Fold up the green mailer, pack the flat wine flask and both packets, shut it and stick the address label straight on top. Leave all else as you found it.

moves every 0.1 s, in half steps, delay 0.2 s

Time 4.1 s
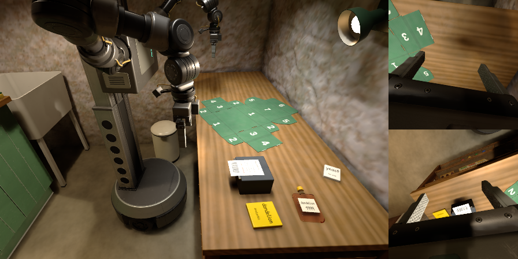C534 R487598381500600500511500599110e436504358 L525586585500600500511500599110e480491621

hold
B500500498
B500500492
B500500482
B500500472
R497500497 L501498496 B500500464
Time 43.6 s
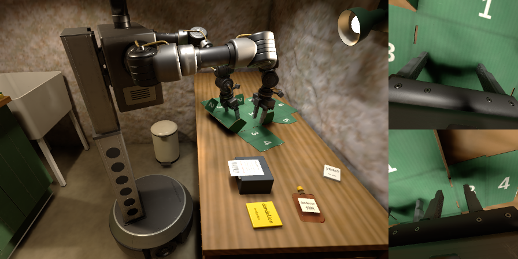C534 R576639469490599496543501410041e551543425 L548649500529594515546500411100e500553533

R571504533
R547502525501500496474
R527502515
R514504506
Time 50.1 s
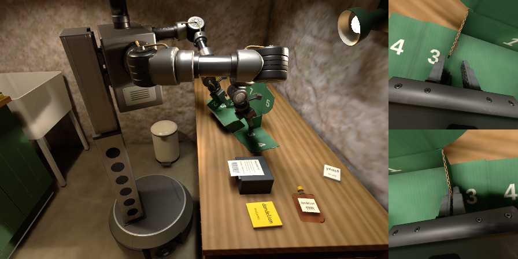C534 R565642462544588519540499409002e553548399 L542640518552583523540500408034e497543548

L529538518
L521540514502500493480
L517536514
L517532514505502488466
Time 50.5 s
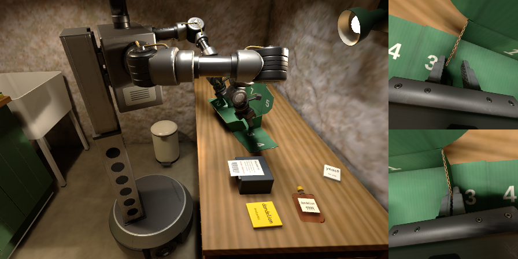C534 R565642462545587519540499408002e553549400 L547642520549584522540500409034e497544550

L514530512
hold
hold
L510530512
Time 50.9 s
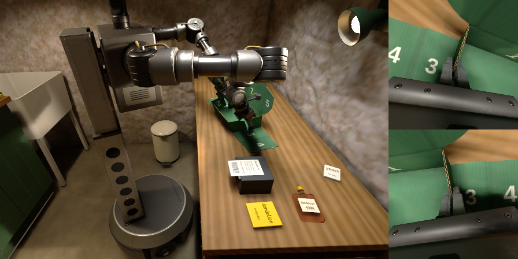C534 R565642463546587519540499408002e553549400 L549642521548585521540500408003e496545551

hold
hold
R500506500501498502516 L505522511505506490500
R502500499501500502500 L503516510504514493500
R502494501498506507500 L500510508502516493500
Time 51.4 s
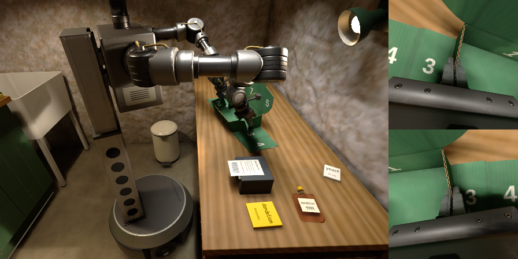C534 R565642463546587519540499408002e553549400 L549642521549585520539500408002e496545551

R506490506495512512500 L500508506502514493500
R507486510495514516500
R507490508496514514500 L501506502
R504492507499510509500
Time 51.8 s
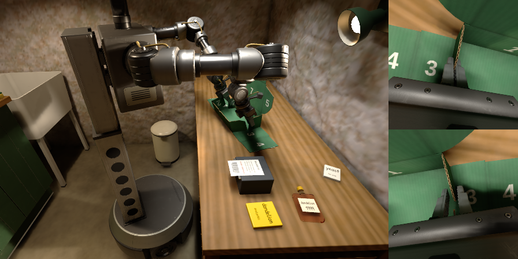C534 R566641463542590515535500406018e553547402 L549642522550585516530500405002e495544554

R502498501499504504500
hold
R500502500500500500482
hold
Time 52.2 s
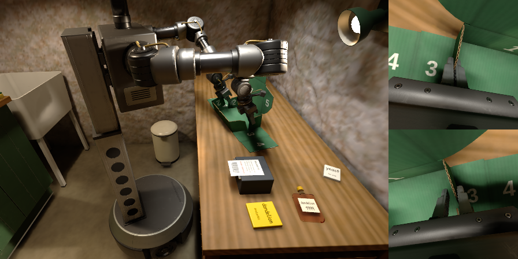C534 R566639464537592512530501405018e553545404 L549642522551585516530500405002e495543555

hold
hold
R502504499 L502508499501500496532
R502506499500500500500 L502506501
